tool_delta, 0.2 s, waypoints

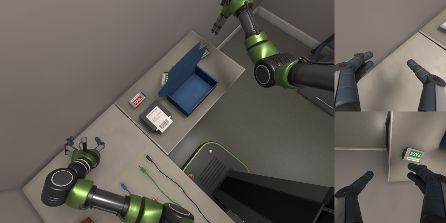R 255 712 680, -17 99 -1, -57 -11 -81, 75, tips 0 -46 146, 12 46 147, -12 46 146. L -353 657 73, -47 65 60, 86 49 15, 76, tips 0 47 146, 12 -45 147, -12 -45 147. Base. Camera 847, -3 96 28, 100 3 0

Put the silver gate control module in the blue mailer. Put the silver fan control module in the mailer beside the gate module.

R493541511498497454501t500500500i500500500m500500499 L555573495495505478499t500499499
